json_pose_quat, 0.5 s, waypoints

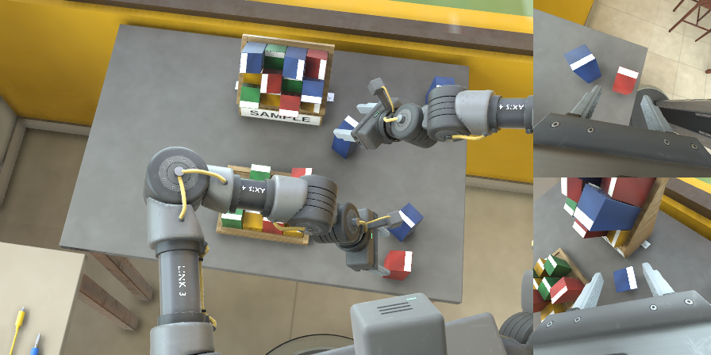R 619 -159 139, 53 37 -76, 58 -82 0, 70. L 326 -144 120, -16 -53 -83, -96 29 0, 70. Base. Camera 60 156 1366, 36 -8 -93, -23 -97 0
{"right": {"position": [0.619, -0.159, 0.139], "rotation": [0.103, -0.895, -0.284, -0.329], "gripper": 0.070}, "left": {"position": [0.326, -0.144, 0.120], "rotation": [0.234, 0.572, -0.768, 0.172], "gripper": 0.070}, "base": [0.000, 0.000, 0.000]}

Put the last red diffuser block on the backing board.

{"right": {"position": [0.618, -0.159, 0.139], "rotation": [0.102, -0.895, -0.283, -0.328]}, "left": {"position": [0.309, -0.185, 0.116], "rotation": [0.236, 0.534, -0.796, 0.158]}}
